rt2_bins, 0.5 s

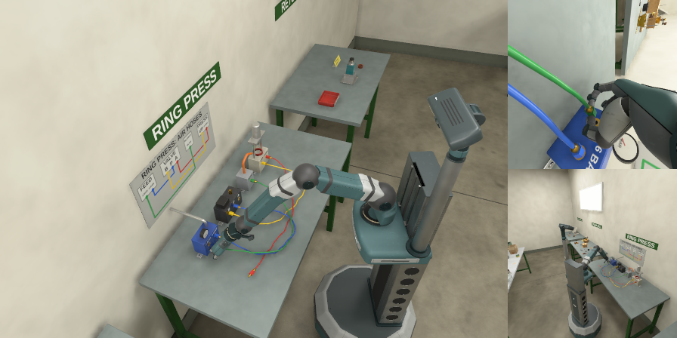R 768 44 46, 50 -52 -69, 53 81 -23, 2, tips 16 34 106, 27 57 107, 7 46 62. Base. Camera 453 1008 1473, 7 -71 -70, -100 -4 -7

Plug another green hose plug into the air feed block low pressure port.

0 134 126 129 165 117 94 255 129 128 128 128 128 128 128 128 128 128 128 128
